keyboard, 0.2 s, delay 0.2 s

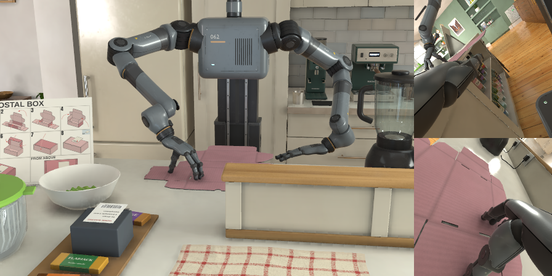R -84 585 1617, 3 100 -3, 88 -4 -47, 96, tips 18 -16 121, 29 103 124, 6 107 124, -18 107 121. L 362 675 1878, -37 93 -2, 93 37 3, 28, tips 57 -103 74, 33 -140 100, 6 -155 100, -22 -144 97. Base. Camera 1515, 0 27 96, 100 2 0

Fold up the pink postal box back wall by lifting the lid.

R> thumb -1 1 0 L> a40 w5 x1 middle 0 1 1
